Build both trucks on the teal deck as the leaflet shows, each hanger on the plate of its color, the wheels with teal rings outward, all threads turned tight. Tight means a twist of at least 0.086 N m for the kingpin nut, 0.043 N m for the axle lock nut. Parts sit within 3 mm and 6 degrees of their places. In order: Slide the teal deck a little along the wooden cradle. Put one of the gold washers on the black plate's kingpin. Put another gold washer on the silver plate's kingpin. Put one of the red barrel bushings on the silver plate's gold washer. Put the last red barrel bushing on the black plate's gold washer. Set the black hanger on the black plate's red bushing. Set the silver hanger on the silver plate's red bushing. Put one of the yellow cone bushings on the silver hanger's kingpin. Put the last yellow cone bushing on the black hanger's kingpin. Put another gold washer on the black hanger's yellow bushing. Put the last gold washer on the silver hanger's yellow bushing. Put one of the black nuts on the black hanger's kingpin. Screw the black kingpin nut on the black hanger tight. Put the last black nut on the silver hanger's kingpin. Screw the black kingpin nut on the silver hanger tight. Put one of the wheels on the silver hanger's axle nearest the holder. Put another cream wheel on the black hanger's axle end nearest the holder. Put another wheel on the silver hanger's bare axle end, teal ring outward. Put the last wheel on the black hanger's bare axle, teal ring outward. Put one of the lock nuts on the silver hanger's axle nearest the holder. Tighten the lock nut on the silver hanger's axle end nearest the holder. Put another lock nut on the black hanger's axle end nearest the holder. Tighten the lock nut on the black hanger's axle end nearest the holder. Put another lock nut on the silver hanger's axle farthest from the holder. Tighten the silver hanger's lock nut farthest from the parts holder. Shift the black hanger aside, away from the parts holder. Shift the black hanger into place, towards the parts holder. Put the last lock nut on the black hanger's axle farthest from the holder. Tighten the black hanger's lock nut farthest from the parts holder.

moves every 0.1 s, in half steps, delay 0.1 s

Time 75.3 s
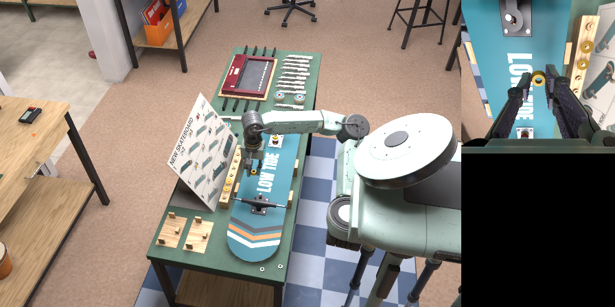C546 R504803507500600501403499524022e592762515

R526502425
R514500455
hold
hold
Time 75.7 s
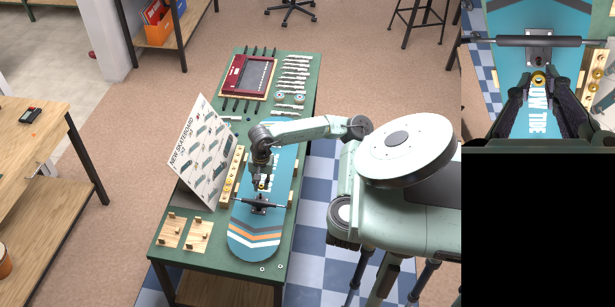C546 R510803491500600501403500524022e595762514

hold
hold
hold
R495512484
R490522473
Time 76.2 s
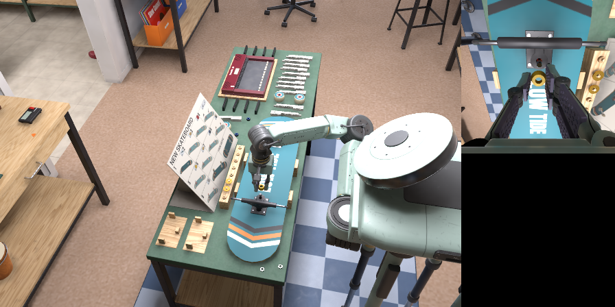C546 R509803491500600500403500524022e595762514

R492526479
R497526492
R500534500
R500540500
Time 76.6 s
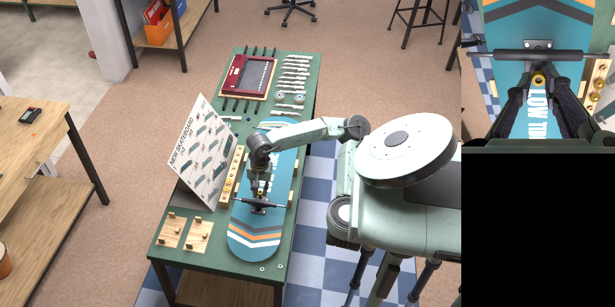C546 R508808487500600500403500524022e593762515

R500526500
hold
R500500500
hold
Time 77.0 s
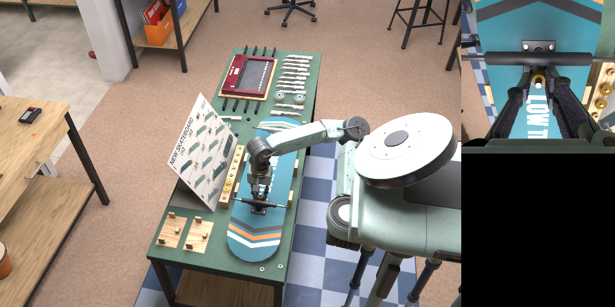C546 R508814487500600500403500524022e593765516

hold
hold
R500500500500500500514
hold
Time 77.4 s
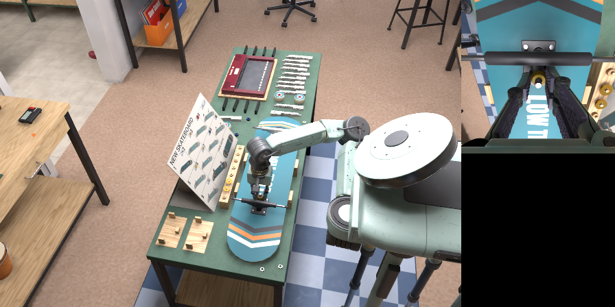C546 R508814487500600500403500524022e593765516

hold
hold
hold
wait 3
R500480500
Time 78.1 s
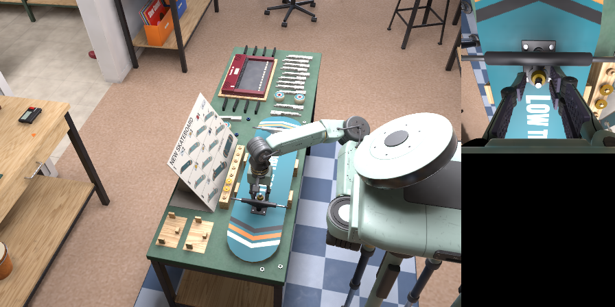C546 R508814487500600500403500524036e593765516

R499462503500500500503
R497454518
R489460535
R462484545
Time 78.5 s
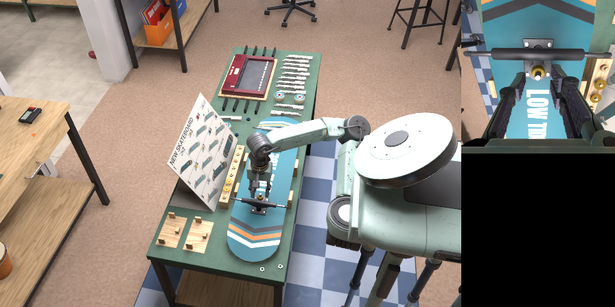C546 R508807489500600500403500524040e593763515

R433512547
R415528545
R411530542e424504508
R410528541501502502500
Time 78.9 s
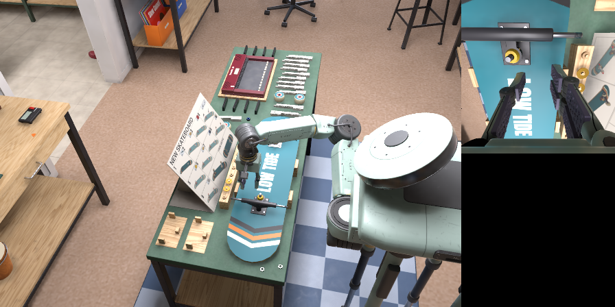C546 R496808498501600499403501524040e583764517

R415526537
R427522530
R441520523
R468512513
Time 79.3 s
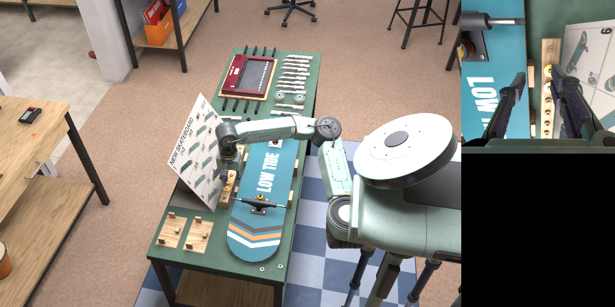C546 R479813506501600499403501525040e567765518

hold
hold
hold
R500518500
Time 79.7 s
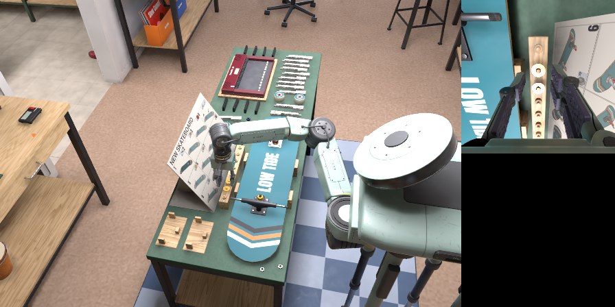C546 R475814507500600500403500525040e564766518

R501536502
R501546502
R501540502
R500524500
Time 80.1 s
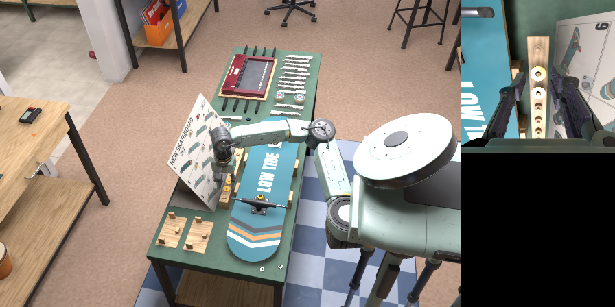C546 R475820508500600500403500525040e564769519

hold
hold
R500500500503500501473
hold
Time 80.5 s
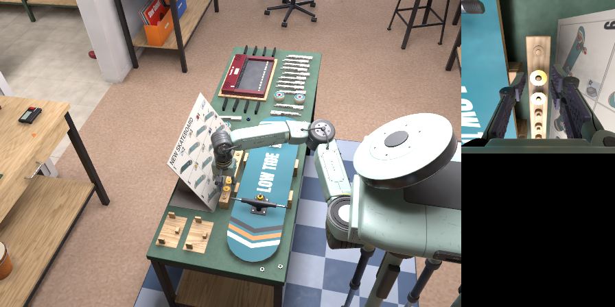C546 R475823508500600500403500525040e565770519

R500500500500500500500
hold
hold
hold
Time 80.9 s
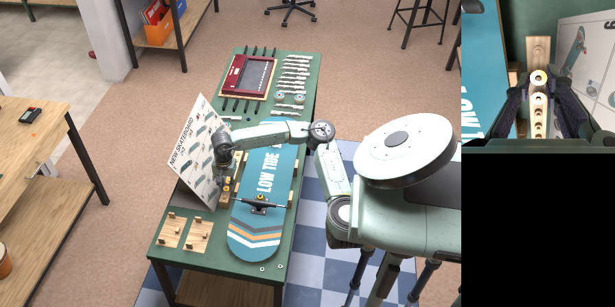C546 R475823508500600500403500525025e565770519

hold
hold
R503478498
R513456494
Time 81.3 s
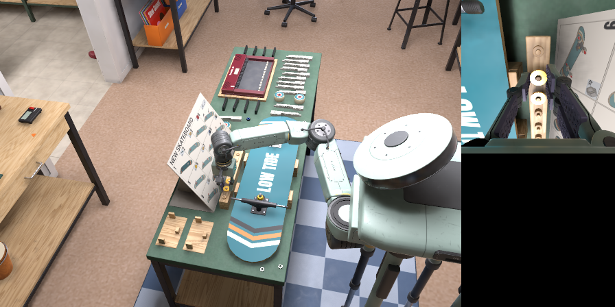C546 R475823508500600500403500525024e565770519

R540446482
R567452467
R586452460
R591454457
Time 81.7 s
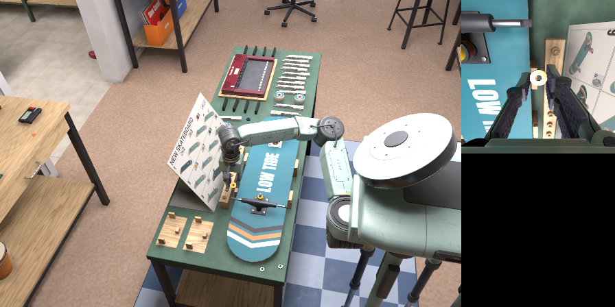C546 R485812503499600501403499525024e571766518

R589462458
R588468456
R578478462
R562488470
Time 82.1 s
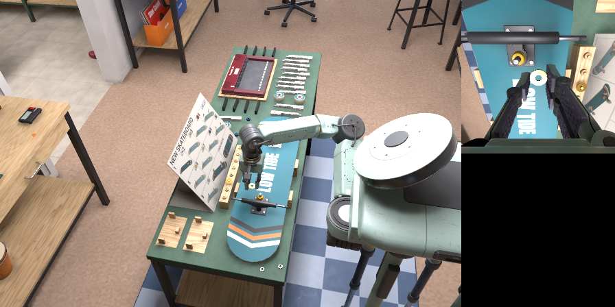C546 R503805494499600501403498525024e588762516

R534496483
hold
hold
hold
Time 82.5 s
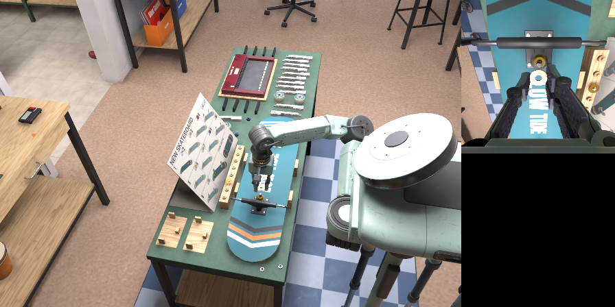C546 R509804491500600500403499525024e595762514

hold
R497510488
R492520477
R494524480e493496500
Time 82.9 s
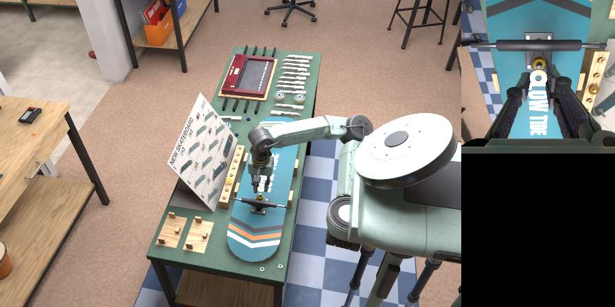C546 R509805489500600500403500525024e594762515

R497520492
R500522500
R500526500
R500518500
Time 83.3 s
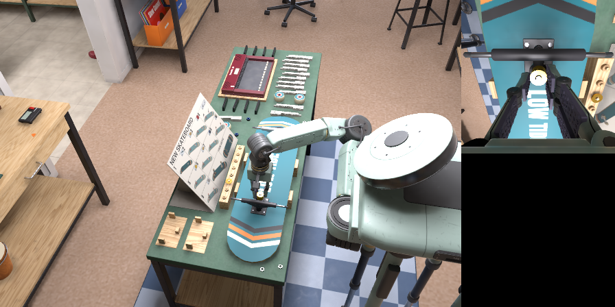C546 R508810488500600500403500525024e593762515

R500508500
hold
hold
R500500500500500500512
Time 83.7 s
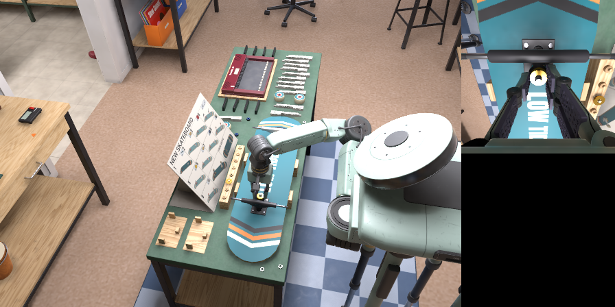C546 R508811488500600500403499525024e594763515

hold
hold
hold
hold
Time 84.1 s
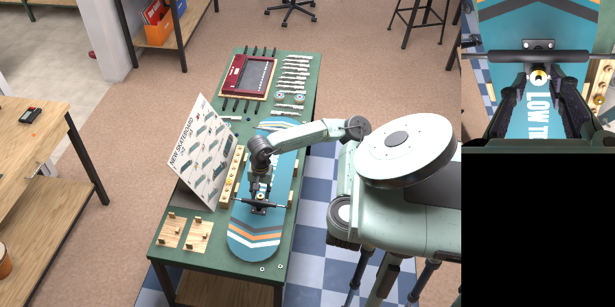C546 R508811488500600501403499525037e594763515

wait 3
R499476506
R494460516500500500503
R478478547
R462514578
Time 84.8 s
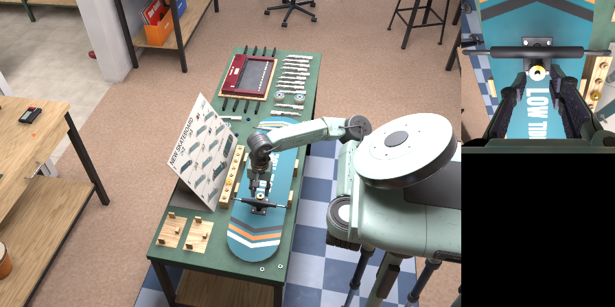C546 R508807489499600501403499525038e593762515

R442532591
R429530585
R412524574
R404518561
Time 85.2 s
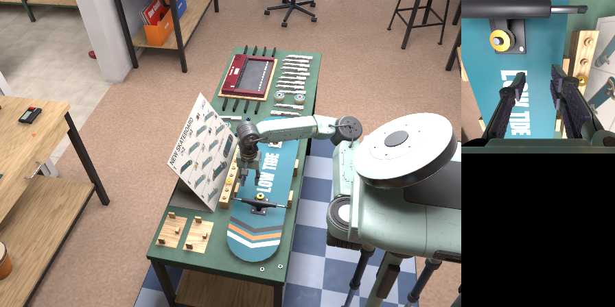C546 R497811506500600500403500525040e585766518

R411512547501498502500
R429508533
R457504518
hold
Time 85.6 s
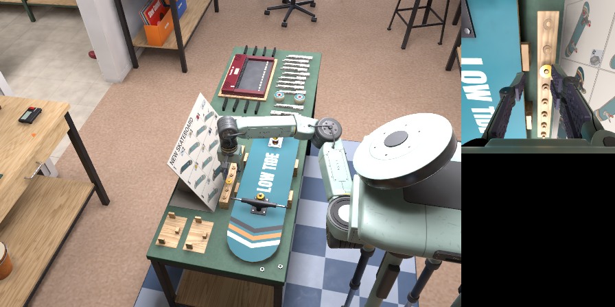C546 R480814516500600499403500524040e568769519

hold
hold
R501518502
R501536502502502499500
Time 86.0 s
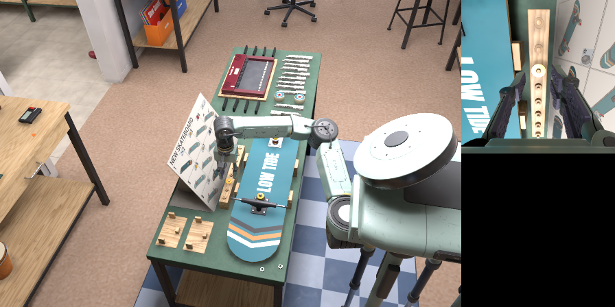C546 R478814517500600500403500524040e567769519

R501546502
R500540500
R501526502
hold
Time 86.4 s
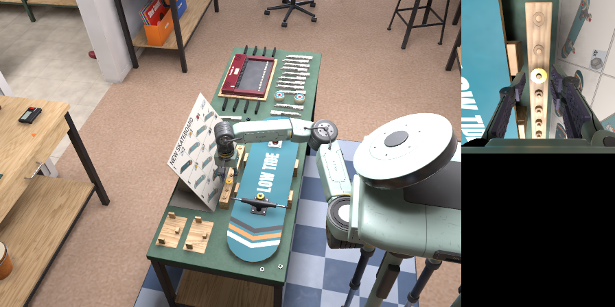C546 R478822517500600501403500525040e567772520

R500500500
R500500500500500500474
hold
hold
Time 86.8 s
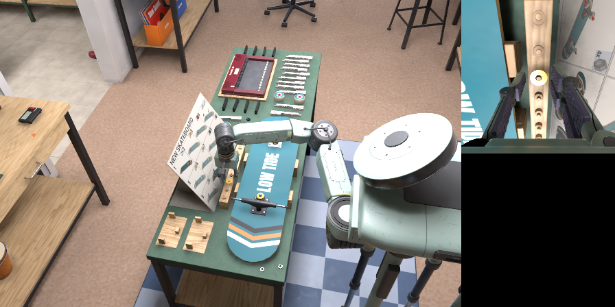C546 R478823517500600501403500525039e567773520

hold
hold
hold
hold
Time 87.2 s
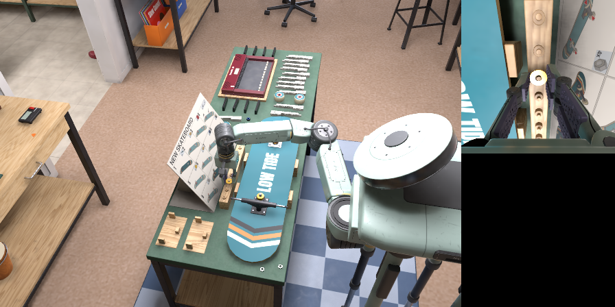C546 R478823517500600501403500525025e567773520

hold
R504476502
R512454511
R534446535
